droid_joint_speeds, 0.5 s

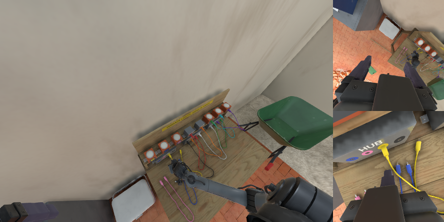R joints -16 20 -32 100 20 -59 33, 355 -200 46, 38 -9 -92, -23 -97 0, 0. L joints 162 43 -120 129 -77 53 -169, 321 211 653, 0 0 -100, 38 -92 0, 94. Torso joints 628. Base. Camera 221 -44 955, 50 -36 -79, -58 -81 0

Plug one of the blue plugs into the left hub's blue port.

[-0.08, 0.01, 0.17, -0.04, -0.19, 0.11, 0.05, 0.73, 0.00, 0.00, 0.00, 0.00, 0.00, 0.00, 0.00, 0.00, 0.000, 0.000, 0.000, 0.000]
